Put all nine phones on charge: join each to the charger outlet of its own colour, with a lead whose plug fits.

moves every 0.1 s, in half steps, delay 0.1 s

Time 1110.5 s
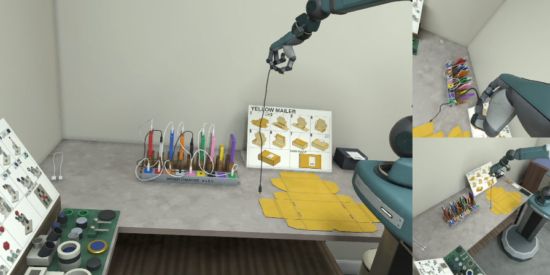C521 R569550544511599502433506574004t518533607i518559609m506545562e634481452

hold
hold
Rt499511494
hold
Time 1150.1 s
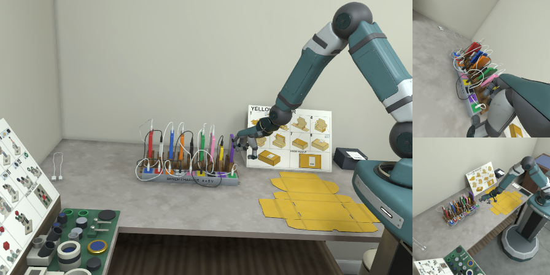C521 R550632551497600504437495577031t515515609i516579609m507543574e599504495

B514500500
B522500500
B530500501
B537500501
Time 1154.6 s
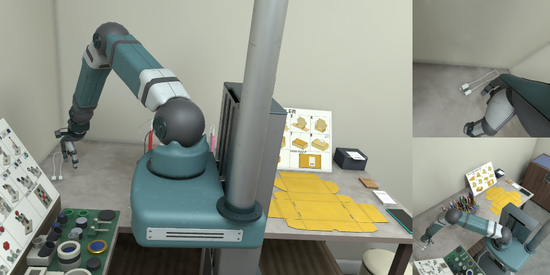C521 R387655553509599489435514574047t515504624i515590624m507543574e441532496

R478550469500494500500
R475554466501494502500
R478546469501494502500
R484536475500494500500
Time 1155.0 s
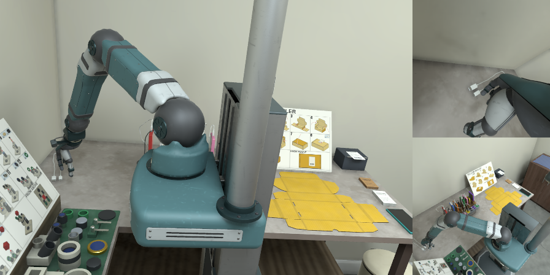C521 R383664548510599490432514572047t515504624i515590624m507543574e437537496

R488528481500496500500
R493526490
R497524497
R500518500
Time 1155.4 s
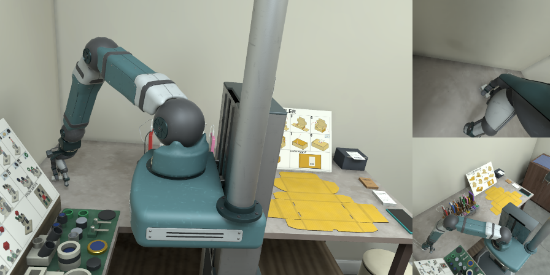C521 R381671544510599490430514570047t515504624i515590624m507543574e434543495

R501510502
R497506509
R495502518
R508500521500504500500
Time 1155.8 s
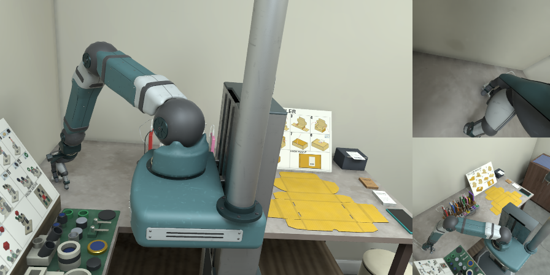C521 R380674544510599490430514570047t515504624i515589624m507543574e434546496

R522500518500506500500
R522500517500504500500
R518500520500504500500
R521500523500506500500
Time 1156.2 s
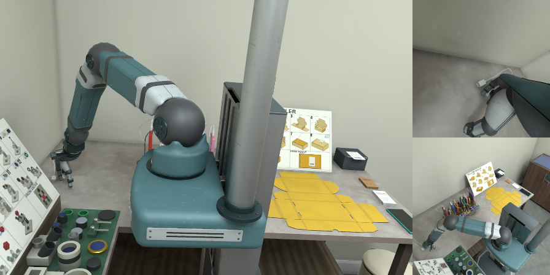C521 R383674548509599490432514572047t515504624i515589624m507543574e436546498

R526500526500506500500
R530500524500508500500
R532500524500508500500
R532500524500506500500
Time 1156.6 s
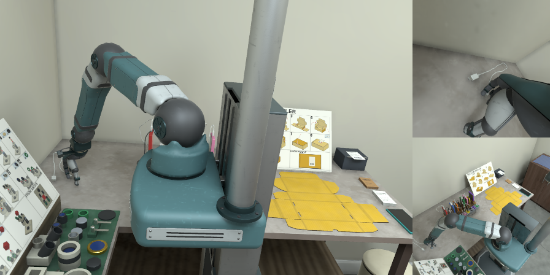C521 R389674553509599490436514575047t515504624i515589624m507543574e439546501

R533500526500506500500
R531500526500508500500
R529500527500508500500
R526500530500506500500
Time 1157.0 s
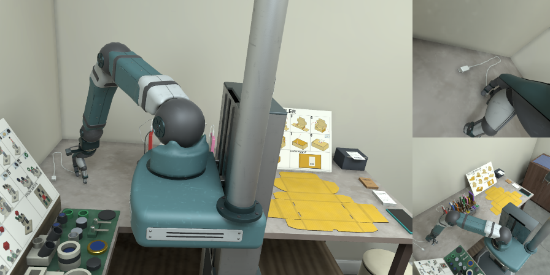C521 R395674559508599489440513579047t515504624i515589624m507543574e442546503

R523498529500506500500
R513494517
R502490501
R498480494500498500500
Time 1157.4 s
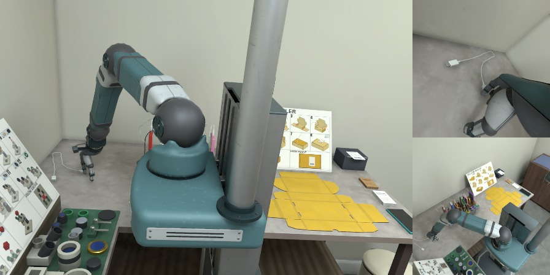C521 R400673564508599489443514581047t515504624i515589624m507543574e445546505

R497472497500500500500t500501498i500496495
R501480512500512508500t501508491i501488483
R504492528503524516500t501511484
R506498536504530520500t500510485i501491488
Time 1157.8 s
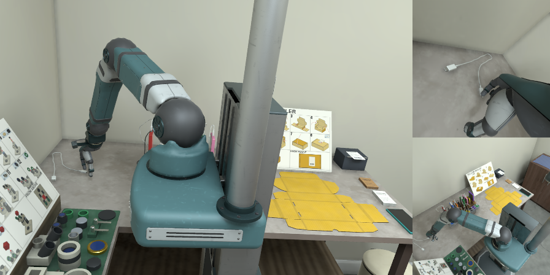C521 R399668564505599489446512583041t516507621i515583619m507543574e446542505

R507498539502530522500t500509490i501491497
R507498539502530522500t500509496i500495500
R509498539502530522500t500506499i500495500
R511498538503528524500t500503500i500498500
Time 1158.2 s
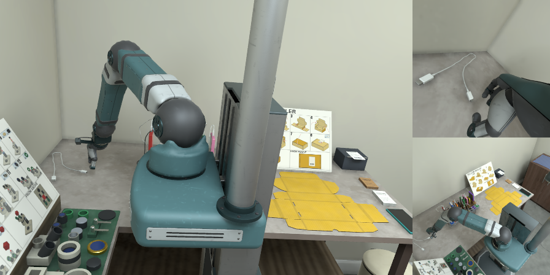C521 R400668573487599492465503594022t516520607i517571608m507543574e448545507

R511498538503528524500
R511498538503528524500
R511500536502526522500t500499500i500499500
R507500523502516514500t501504498i501495498m500500499
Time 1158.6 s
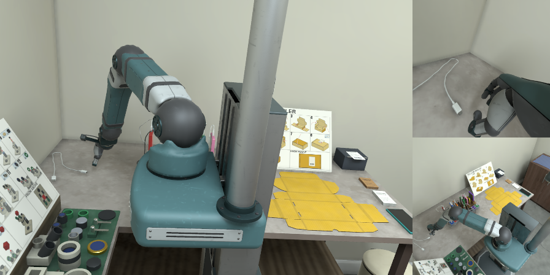C521 R401667581468595499486497599018t516523607i517569608m507543574e451548510

Rt501502500i500499500m500500501
Rt501505498i501495498m500500499
R502500499t500500501i500503501m500500501
hold
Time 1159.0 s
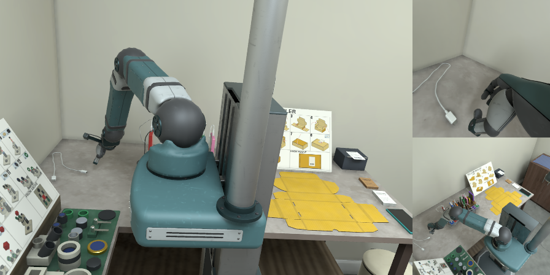C521 R402667584462592502493495600014t517525606i517567607m507543574e452549511

hold
R471518479502492499500
R445534462501486498500
R446536460499486498500
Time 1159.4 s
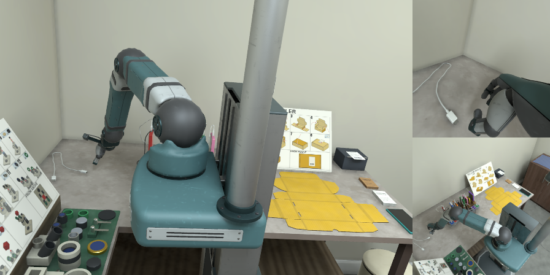C521 R400669583462593502491495599016t517525606i517569608m507543574e450551510

R460528470499490498500
R478524482500494500500
R489526491
R495520497
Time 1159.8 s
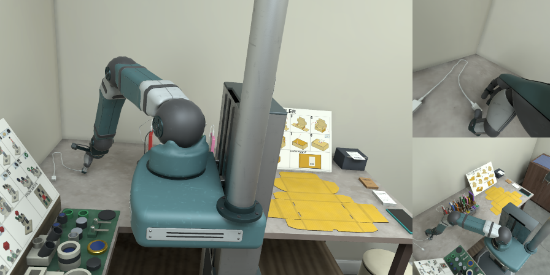C521 R391676576464593499483495598016t517525607i517569608m507543574e446556508

R498514499
hold
hold
Rt500505500i500495500
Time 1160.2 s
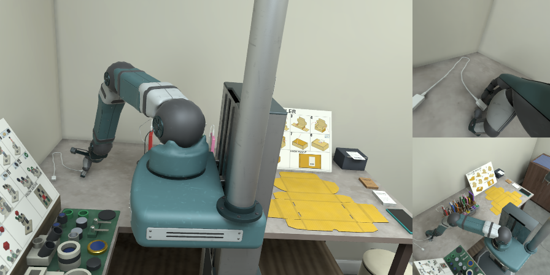C521 R390679576463593499483495598016t517525606i517569608m507543574e445560508

hold
Ri500495500
Ri501495500
Ri501495500
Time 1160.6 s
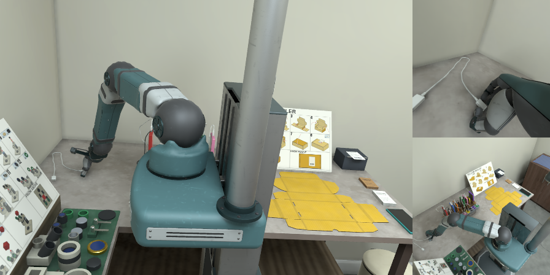C521 R390679576463593499483495598009t517530607i517565608m507543574e445560508

Rt501501500i501495500
Rt500502500i500495500
Rt500503500i500495500
Rt500502500i500499500
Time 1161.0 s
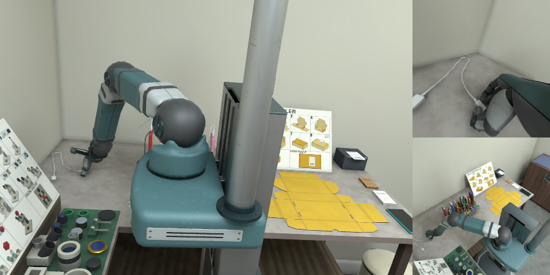C521 R390679576463593499483495598005t518531607i518560608m507543574e445560508

Rt500501499i500499499m500500499
Rt501503497i501497497m500500497
Ri501496497
Rt500501499i500498499m500500497
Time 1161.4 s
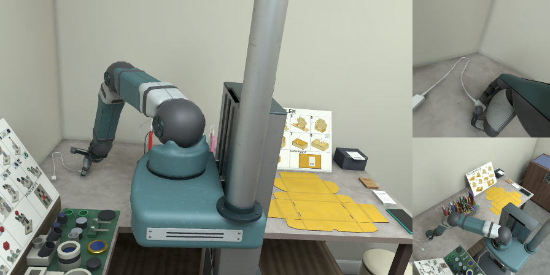C521 R390679576463593499483495598003t517532606i518558608m507543573e445560508

R500502500t500501500i500498500m500500497
R500504500m500500497
Rm500500497
Rt500502499i501497499m500500497
Ri501496499m500500497
Rt500503499m500500497
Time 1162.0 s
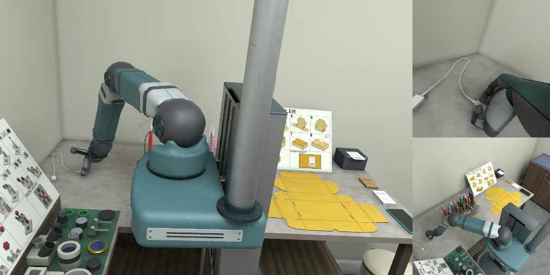C521 R390679576463593499483495598002t518533606i519558607m507544568e445560508

R502504499501498498500t500504498i501494498m500500497
R505504503503490489500i501494497m500501498
R510504505505482480500t500505497m500501498
R514504506505476476500
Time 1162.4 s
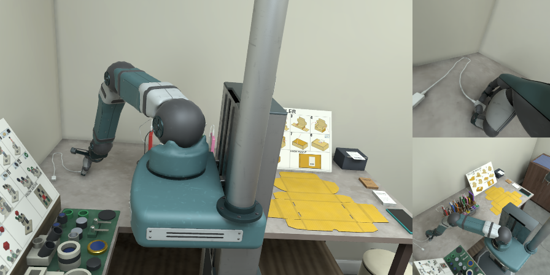C521 R391679576467594499480494598002t519533606i519557608m507544564e445559508

R514502504507474475500m500501499
R512502505510474476500
R512504505510474478500
R511504503510472478500
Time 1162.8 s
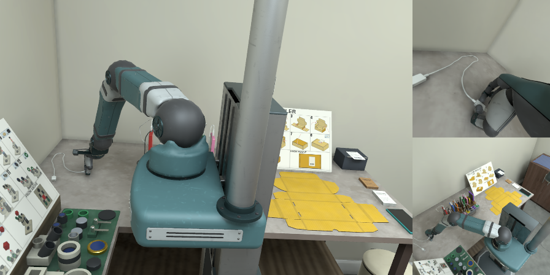C521 R394679578484599500461494592002t519533606i519557607m507545563e446559509

R511504503512472478500
R511504503513472480500
R511504501513474481500
R509504502513474481500
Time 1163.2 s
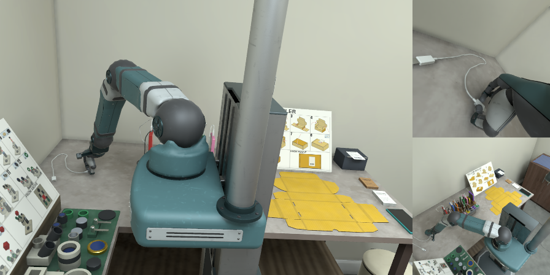C521 R397679579499600507442494581003t519533606i519557607m507545563e446558509

R509504502515472481500
R508504500518472482500
R506504500518474484500
R504504501518474484500
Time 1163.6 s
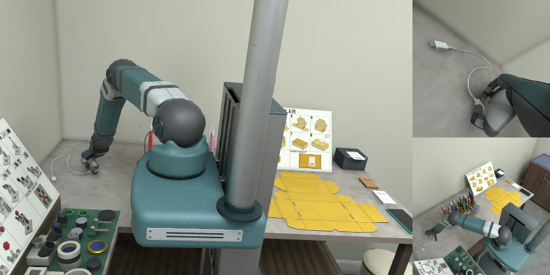C521 R399679580510598520426494567002t519534606i519558607m507545563e446558509

R504504499520474484500
R503504497521474486500
R503504497523476485500
R503504497523476487500
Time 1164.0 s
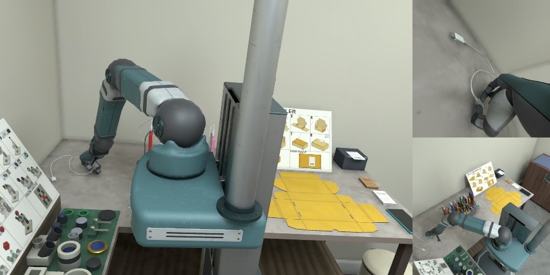C521 R400679580516592536414495551002t519534606i519558607m507545563e446558508

R501504498526476488500
R501504498526478488500
R501504496528480488500
R501504496528480490500
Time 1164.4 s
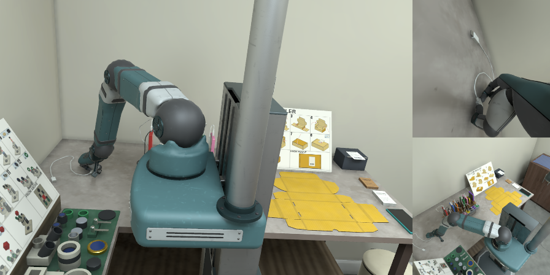C521 R400678581516582555406495534002t518534606i519558608m507545563e445558508

R501504498531482491500
R501504498531484493500
R501504498529486493500
R501504498519490494500
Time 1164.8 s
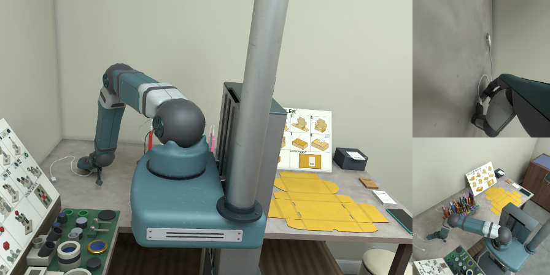C521 R400678581512567574402496520002t518534606i519558608m507545563e444562508

hold
hold
hold
Rt500504499
Rt500505498i501492496
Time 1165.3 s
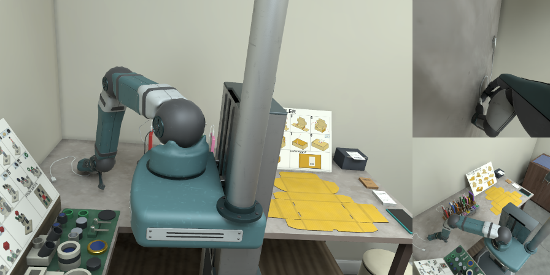C521 R400678581511560579401497516002t518534606i519558608m507545563e444563507

Rt500506497i501491495
Rt500507497
R500496500498500501500t501508497i502489495
R500484500496502501500
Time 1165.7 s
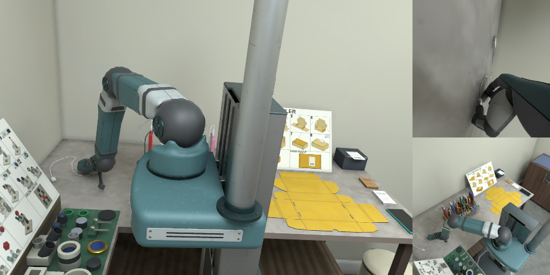C521 R400678581511560579401497516002t517534606i518558608m507545563e444563507

R501462502488506503500
R500444500481510506500
R502448493477512507500
R504460486476514509500
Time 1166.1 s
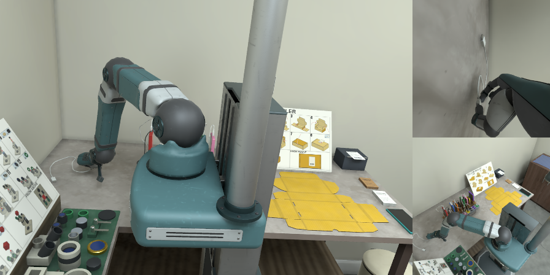C521 R400670581512567574402496520002t517534607i520557608m507545563e444554507

R504466484476516511500
R504466484476516511500
R504466484478516509500
R504468484478516509500
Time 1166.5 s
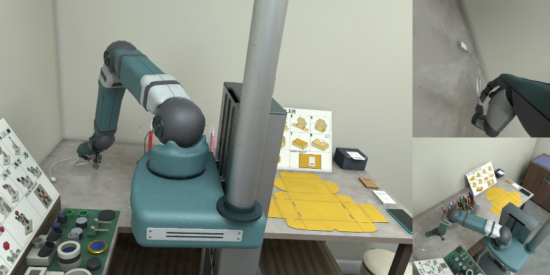C521 R401663577514580559405493532002t517534607i520557608m507545563e446543505

R503468482478518509500
R504468484478518509500
R504468484477518507500
R504470486479518506500
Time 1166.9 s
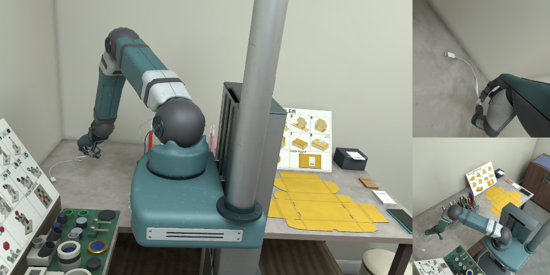C521 R402656572514589542411493545002t517534607i520557608m507545563e448534503

R503482491487512504500
R501494496
hold
hold
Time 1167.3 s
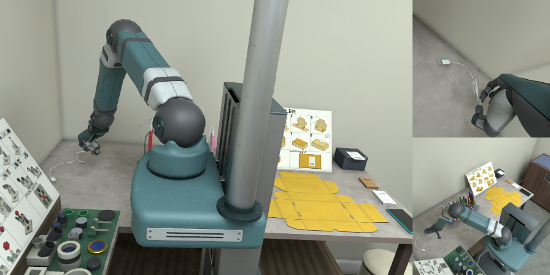C521 R402652570514594532415495553002t517534607i520557608m507545563e449530501

R500460487500500500500t502511494i501489492
R501418475499500502500t502515492i501486490
R502400470i501485490
R502404470496500501500t502516491i499484489
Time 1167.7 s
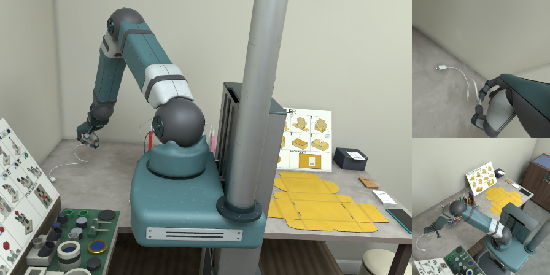C521 R402641566513594531415494553002t518534606i522556608m507545563e451522497

R502406472494502502500
R505404474494504502500i503484489
R507402475492506502500
R508402477488508501500
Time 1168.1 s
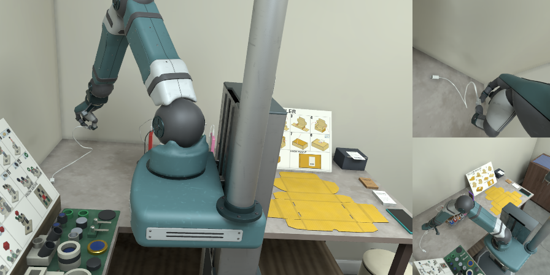C521 R403620560512595528416495555002t518534607i519557608m507545563e457506487

R509402481486510502500
R509402483486512502500
R511402482486514502500
R513404480486514502500
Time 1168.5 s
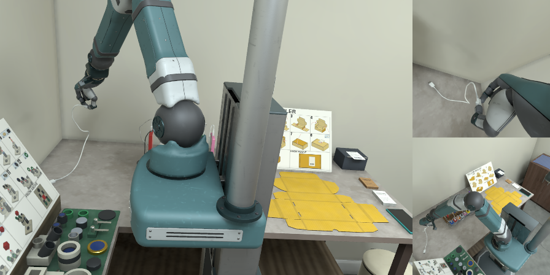C521 R405598555512598517421499562002t518533607i518557608m507545563e465495475

R513404480486514502500
R514404477486514502500
R517406472490510501500
R521410465492506500500
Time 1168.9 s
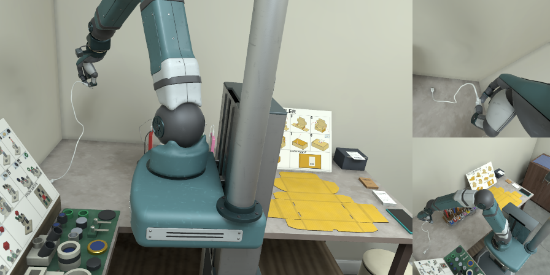C521 R408577550511599506428504569002t518533607i518557608m507545563e472488465

R525414457
R528418454498502501500
R530420452498500501500
R528426452
